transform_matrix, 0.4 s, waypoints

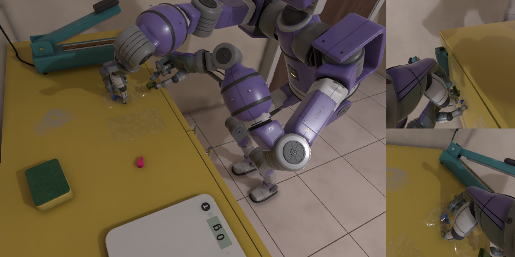R 699 -49 15, 0 -1 -100, 27 -96 1, 47, tips 14 15 124, 24 77 125, 6 76 125, -10 40 65. L 584 -28 47, 87 -1 -49, 2 100 0, 15, tips 15 -26 124, 15 -69 126, 7 -43 72, -10 -41 65. Camera 781 569 488, -34 -61 -71, -90 43 7
right matrix: 0.964 0.267 -0.004 0.699 0.267 -0.964 -0.009 -0.049 -0.006 0.008 -1.000 0.015; gripper: 0.047; thumb: 0.014 0.015 0.124; index: 0.024 0.077 0.125; middle: 0.006 0.076 0.125; ring: -0.010 0.040 0.065
left matrix: -0.487 0.016 0.873 0.584 0.010 1.000 -0.013 -0.028 -0.874 0.002 -0.487 0.047; gripper: 0.015; thumb: 0.015 -0.026 0.124; index: 0.015 -0.069 0.126; middle: 0.007 -0.043 0.072; ring: -0.010 -0.041 0.065

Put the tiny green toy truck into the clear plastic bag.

right matrix: 0.964 0.267 -0.007 0.699 0.267 -0.964 -0.010 -0.049 -0.009 0.008 -1.000 0.011; gripper: 0.046; thumb: 0.015 0.016 0.124; index: 0.024 0.078 0.126
left matrix: -0.461 0.071 0.885 0.590 0.037 0.997 -0.061 -0.034 -0.887 0.005 -0.462 0.039; gripper: 0.013; thumb: 0.015 -0.027 0.124; index: 0.015 -0.067 0.125
